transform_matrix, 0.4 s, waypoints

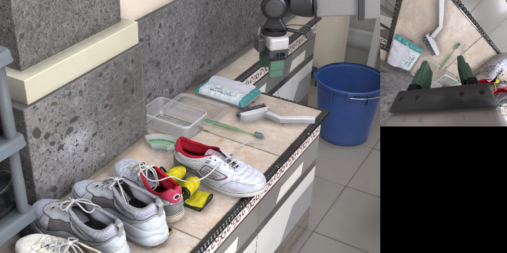R 204 -682 637, 0 0 -100, 66 75 0, 56. Camera 1646 -22 1394, -72 -46 -52, -54 84 0
matrix: -0.750 0.661 0.000 0.204 0.661 0.750 -0.001 -0.682 -0.001 0.000 -1.000 0.637; gripper: 0.056

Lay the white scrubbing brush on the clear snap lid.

matrix: -0.558 0.830 -0.003 0.156 0.830 0.558 0.002 -0.635 0.003 -0.001 -1.000 0.542; gripper: 0.052
